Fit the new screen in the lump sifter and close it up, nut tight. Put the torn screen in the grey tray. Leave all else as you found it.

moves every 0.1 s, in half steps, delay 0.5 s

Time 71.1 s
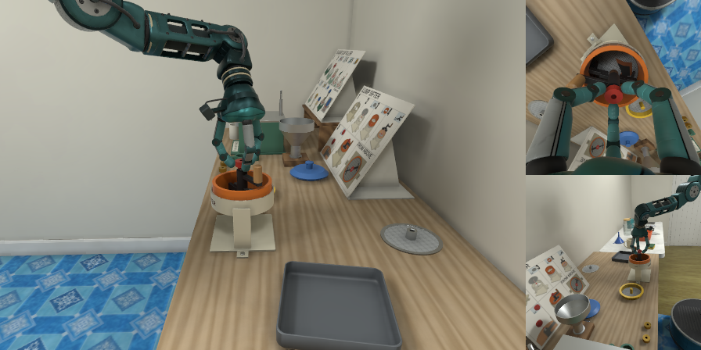C521 R485559420500600500469500595032t500478652i520512652m476514652e428481400

R501498498501386498500t500516492i480488488m514492492
R501498498501386498500t500518491i478486486m516491491
R503498499501398498500t500509496i488493494m508495496
R503498499501420498500t500499500i500500501m500500501
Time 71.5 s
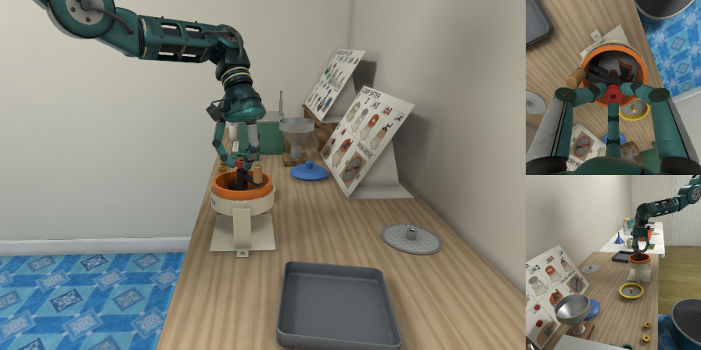C521 R485559420499600500440499580022t500480652i518510651m485509649e422488396

R504498500501462498500t500498500i501500500m499500500
R504498500500512500500t500498500i501501499m499501499
R502500501500558500500t500497500i501501499m499501499
R500502500499592502500t500497500i502501499m499501499
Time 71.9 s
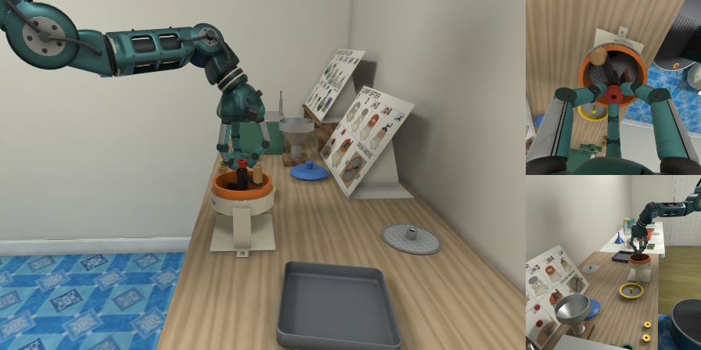C521 R485559420499600500400499509022t500481651i518510651m485509649e412498386

R498502499499610502500t500496500i502501500m498501500
R500500500500616500500m499501500
R498500499498616499500t500502501i498499501m499501503
R498500499497616501500t500502501
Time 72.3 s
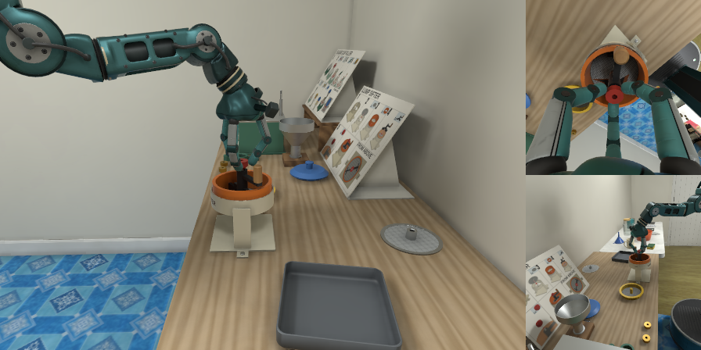C521 R485558420500600500403500476026t500479651i520511653m482510651e410499383

R500500500497602501500t500503501i497498501m500500502
R501498498499578502500t500504500i496498500m503498500
R499498497499550502500t500504499i494497498m505497498
R498498499499524502500t500512495i484491492m515491493
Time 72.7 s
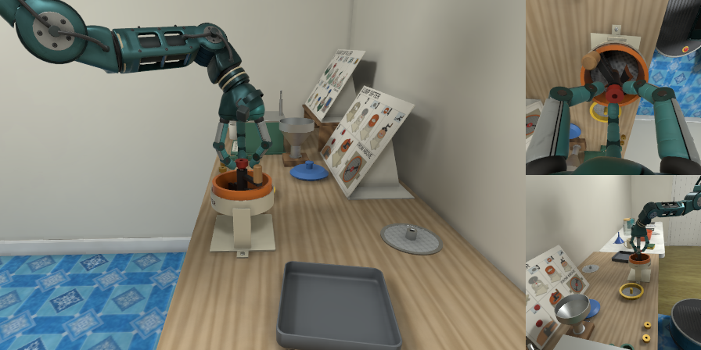C521 R485558420500600501409499541031t500475651i522513652m481511650e416494391

Rt500517491i476486485m521488487
Rt500513493i481489489m514492492
Ri482490490
hold
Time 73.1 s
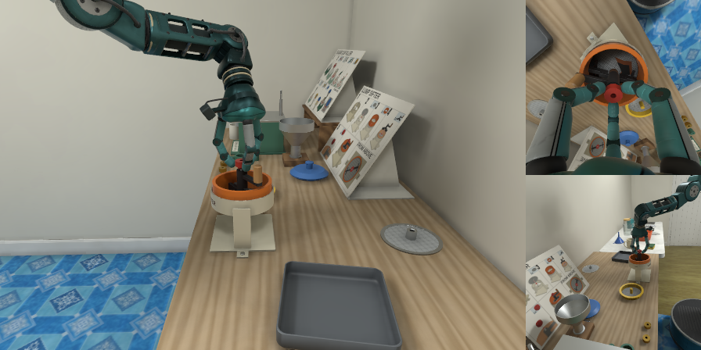C521 R485559420501600500464500593030t500477652i520512653m480512652e428482400

Rt500513494i483490490
R498496499
hold
R498496499
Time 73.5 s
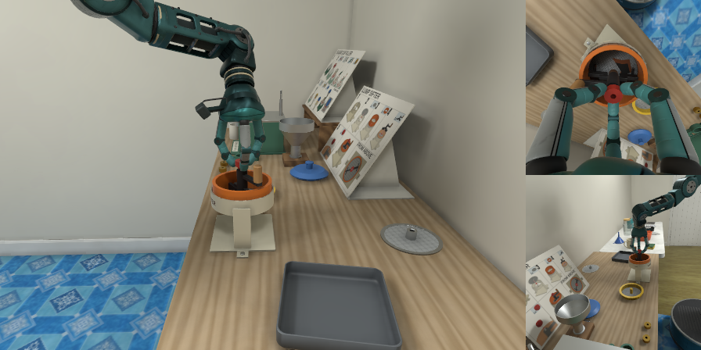C521 R485559420500600500479500598022t500480652i518510652m485508650e431478402

hold
hold
R498496499500476500500t500515493i480488488m515491491
R498496499500450500500t500517492i478487486m518490489
R498496499501420498500t500515493i480488488m516491491
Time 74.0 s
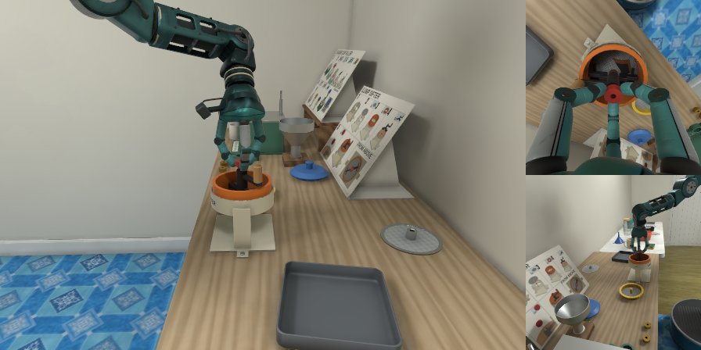C521 R485559420500600500479500598022t500480651i518510652m485509650e430478401

R498496499501400498500t500513494i482489489m513492492
R498496499501388498500t500515493i480488488m515491491
R499496497500386500500t500517492i478486486m518490489
R501496498500384500500t500519490i476485484m520488487
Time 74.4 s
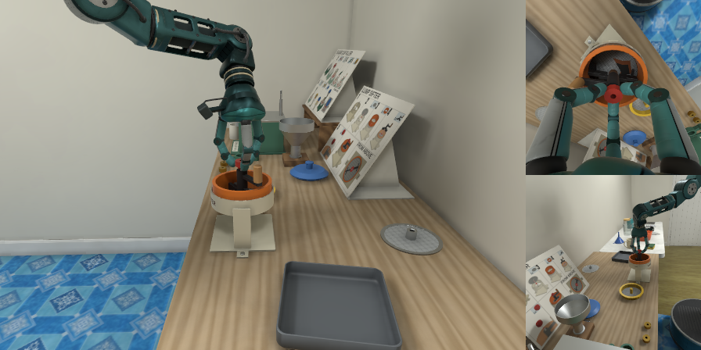C521 R485559420499600500468500595022t500480651i518510652m485508650e429480400

R501496498501390498500t500514493i481488489m515491491
R501496498502410497500t500504498i493496497m505497497
R504496498502438497500t500499500i501500500m499500500
R504496498503486499500t500498500i501501500
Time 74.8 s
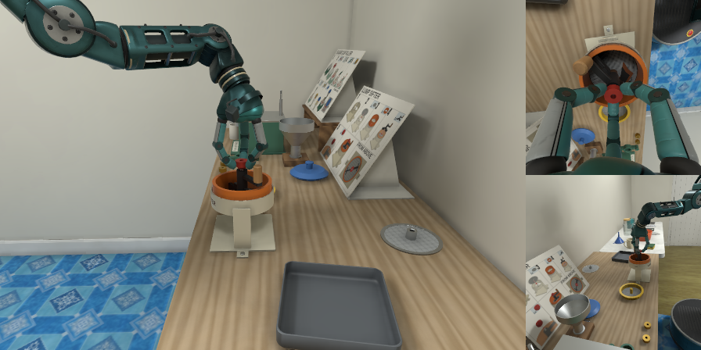C521 R485559420499600500413499549022t500480651i518510652m485508650e417493392

R503498499502534501500t500498500i502501500m499500500
R500500500502576501500t500497500i502501500m500500499
R499500502500602500500t500495500i504503500m497502499
R501500503500612500500t500495501m495503500
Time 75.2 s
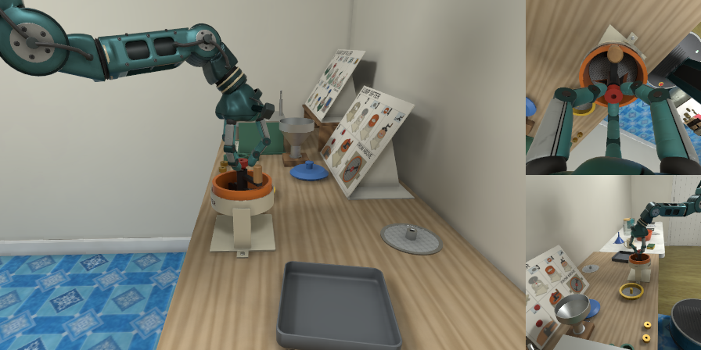C521 R484559420500600499402500480023t500480651i518510652m484509650e410499384

R502500501500614500500t500501501i497499500m499501502
R500500500499614502500
R500500500499610502500t500504500
R500500500499592502500t500505500i497498500m504498500
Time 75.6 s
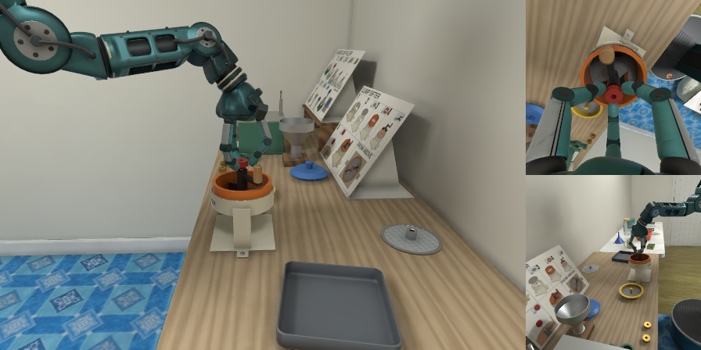C521 R485558419500600501401500512028t500477651i520512652m482511651e411499385

R500500500499564502500t500502499i496498498m504498498
R500498500499512502500t500508496i488493494m511493494
R499498502500464500500t500515492i479488487m519489488
R499498502500424500500t500516492i477487486m519489488
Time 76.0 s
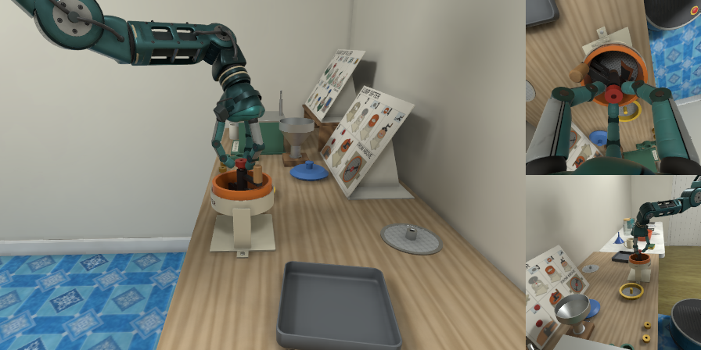C521 R485558419500600501441500581030t500477652i520511652m479512653e420490394

R499498502500398500500t500511495i483490491m514492493
R500498500500388500500t500512494i482490490m514492492
R500498500501386498500t500514493i480488488m517490490
R500498500501386498500t500516492i477487486m519489488
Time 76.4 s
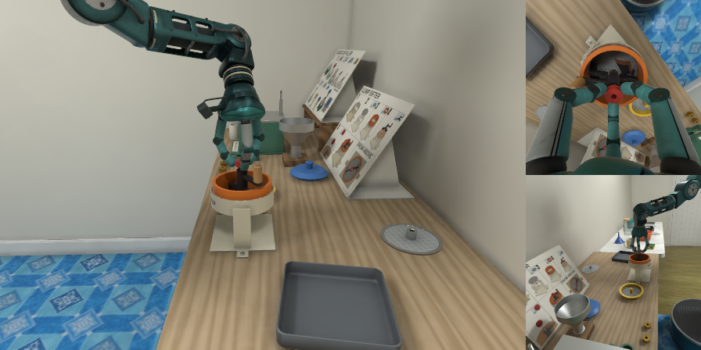C521 R485558419500600500468500595023t500480651i518510652m484509651e428481400

R501498498501390498500t500513494i481489489m516491491
R501496498501408498500t500504498i493496497m505497497
R503496499501438498500t500499500i501500500m499500500
R503498499500488500500t500498500i501501500m499501500
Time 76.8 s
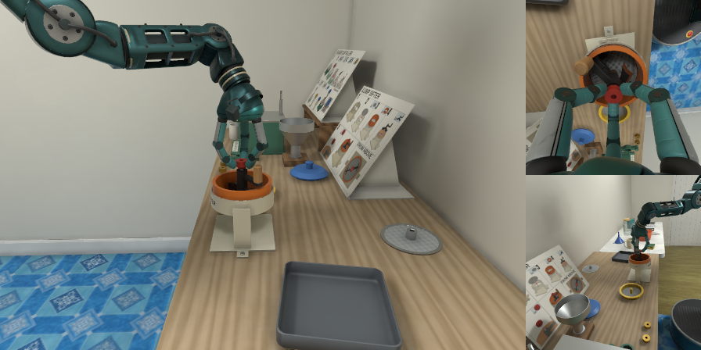C521 R485558420499600500413499549021t500481651i517510652m485509650e417493392

R503498499500534500500t500498500i501501500m499501500
R500500500500576500500t500497500i501501499m499501499
R497502501499602502500t500496500i503502499m498501499
R500502500499612502500t500497500
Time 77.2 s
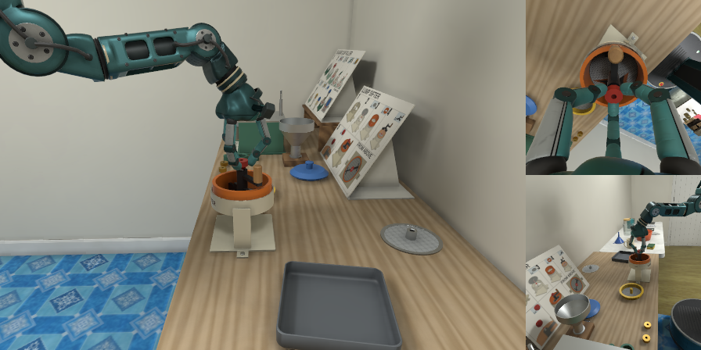C521 R485558420500600500402500479022t500480651i518510652m484509651e410499384

R500500500498616499500t500500502i499499501m499501502
R500500500498616499500i498499501
R499500497499612502500t500502501
R499498497499590502500t500504500i496498500m503498501
